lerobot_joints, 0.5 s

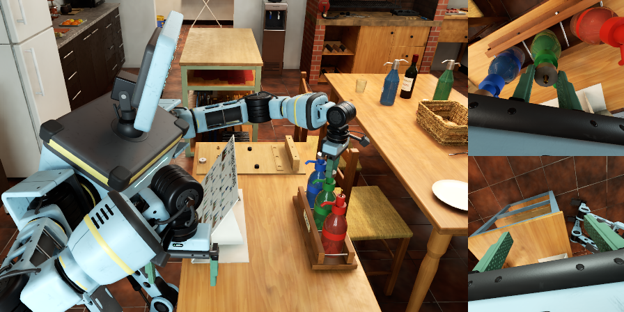R joints 133 58 -75 111 110 -114 -52, 421 -298 359, 0 -1 -100, -94 -34 0, 110. L joints 124 42 -86 63 92 -101 8, 616 368 264, 0 0 -100, -24 -97 0, 33. Torso joints 416. Base. Camera 699 -749 941, -31 80 -50, 93 37 2
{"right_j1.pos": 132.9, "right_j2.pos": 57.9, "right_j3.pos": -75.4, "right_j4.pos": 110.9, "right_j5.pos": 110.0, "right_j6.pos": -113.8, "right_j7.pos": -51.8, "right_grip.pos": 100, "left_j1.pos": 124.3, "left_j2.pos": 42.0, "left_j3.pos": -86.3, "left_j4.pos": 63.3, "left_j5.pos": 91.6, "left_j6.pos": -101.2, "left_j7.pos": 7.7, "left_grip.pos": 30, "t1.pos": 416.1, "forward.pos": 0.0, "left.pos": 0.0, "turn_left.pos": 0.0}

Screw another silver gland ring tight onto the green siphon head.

{"right_j1.pos": 133.1, "right_j2.pos": 57.8, "right_j3.pos": -75.3, "right_j4.pos": 110.7, "right_j5.pos": 110.1, "right_j6.pos": -113.9, "right_j7.pos": -51.8, "right_grip.pos": 100, "left_j1.pos": 124.8, "left_j2.pos": 42.1, "left_j3.pos": -86.9, "left_j4.pos": 63.4, "left_j5.pos": 92.0, "left_j6.pos": -100.6, "left_j7.pos": -50.2, "left_grip.pos": 0, "t1.pos": 415.3, "forward.pos": 0.0, "left.pos": 0.1, "turn_left.pos": 0.0}
